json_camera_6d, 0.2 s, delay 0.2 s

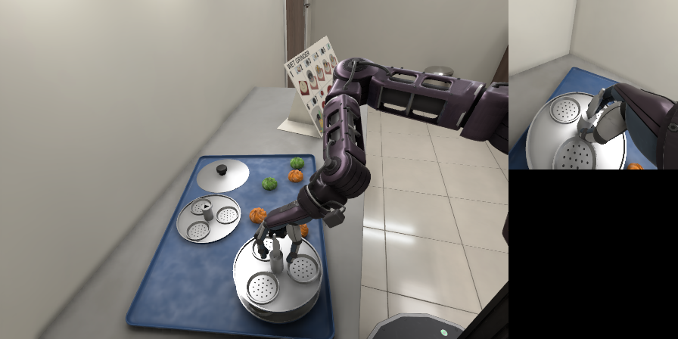R 45 165 523, -7 95 31, -95 -16 27, 36, tips 12 15 105, 20 64 105, 5 64 105, -8 34 53, -18 34 48. Base. Camera 555, -9 -79 -61
{"arm": {"position": [0.045, 0.165, 0.523], "rotation": [-0.308, 0.271, -0.912, -0.949, -0.157, 0.274], "gripper": 0.036, "thumb": [0.012, 0.015, 0.105], "index": [0.020, 0.064, 0.105], "middle": [0.005, 0.064, 0.105], "ring": [-0.008, 0.034, 0.053], "little": [-0.018, 0.034, 0.048]}, "base": [0.000, 0.000, 0.000]}

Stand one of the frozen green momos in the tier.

{"arm": {"position": [0.053, 0.132, 0.547], "rotation": [-0.255, 0.327, -0.910, -0.966, -0.118, 0.229], "gripper": 0.055, "thumb": [0.012, 0.005, 0.105], "index": [0.020, 0.073, 0.105], "middle": [0.005, 0.074, 0.105], "ring": [-0.008, 0.034, 0.055], "little": [-0.018, 0.034, 0.049]}, "base": [0.000, 0.000, 0.000]}
